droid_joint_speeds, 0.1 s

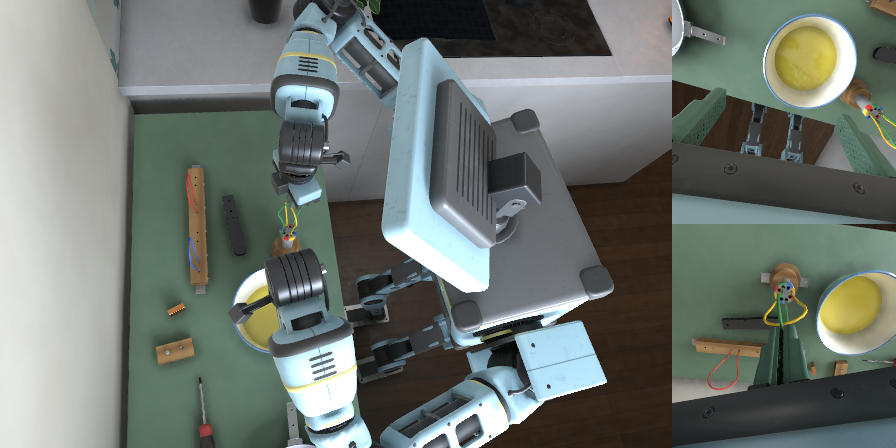R joints 146 44 -103 123 -63 87 61, 371 -172 1119, 1 0 -100, -25 97 0, 2. L joints 117 20 -69 101 -80 111 -96, 429 57 1141, 0 0 -100, 0 -100 0, 110. Torso joints 451. Base. Camera 503 243 1987, -22 -36 -91, -96 22 14

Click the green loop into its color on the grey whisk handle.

[-0.03, 0.00, -0.01, 0.01, -0.03, -0.02, 0.00, 1.00, -0.01, 0.00, 0.00, 0.00, 0.00, 0.00, 0.00, 0.00, 0.001, 0.000, 0.000, 0.00]
